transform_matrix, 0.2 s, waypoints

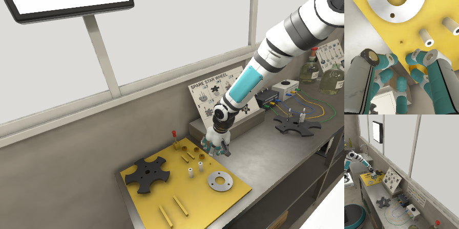R 565 16 943, 31 0 -95, 93 18 31, 32, tips 0 -24 147, 23 -8 146, 14 19 146, -14 19 147, -22 -7 147. Base. Camera 105 424 1489, 78 -39 -48, -52 -84 -16
matrix: -0.167 0.934 0.315 0.565 0.984 0.176 0.001 0.016 -0.055 0.310 -0.949 0.943; gripper: 0.032; thumb: 0.000 -0.024 0.147; index: 0.023 -0.008 0.146; middle: 0.014 0.019 0.146; ring: -0.014 0.019 0.147; little: -0.022 -0.007 0.147
base: 0.000 0.000 0.000

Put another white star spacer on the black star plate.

matrix: -0.244 0.917 0.317 0.572 0.969 0.247 0.031 0.060 -0.049 0.314 -0.948 0.935; thumb: 0.000 -0.025 0.146; index: 0.023 -0.008 0.147; ring: -0.014 0.020 0.147; little: -0.023 -0.008 0.146
